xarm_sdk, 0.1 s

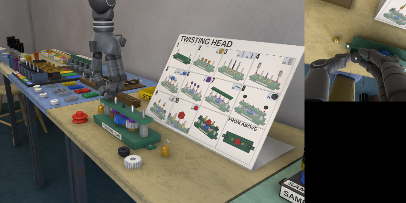R 592 129 100, 0 -1 -100, 33 -95 1, 17, tips 0 -20 177, 15 18 178, -15 20 178. Base. Camera 316 -657 334, 46 83 -31, 88 -48 0
arm.set_servo_cartesian([592.0, 129.1, 100.0, 179.6, 0.0, 19.0])
arm.set_gripper_position(93)
arm.move_thumb(0.0, -20.4, 176.5)
arm.move_index(15.2, 17.6, 177.7)
arm.move_middle(-15.2, 19.9, 178.3)
base.move(0.0, 0.0, 0.0)

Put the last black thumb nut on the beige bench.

arm.set_servo_cartesian([591.1, 127.3, 103.0, 179.7, 0.0, 32.3])
arm.set_gripper_position(9)
arm.move_thumb(0.0, -4.6, 170.5)
arm.move_index(15.2, 7.6, 174.1)
arm.move_middle(-15.2, 6.4, 173.4)
base.move(-0.1, -0.1, 0.0)
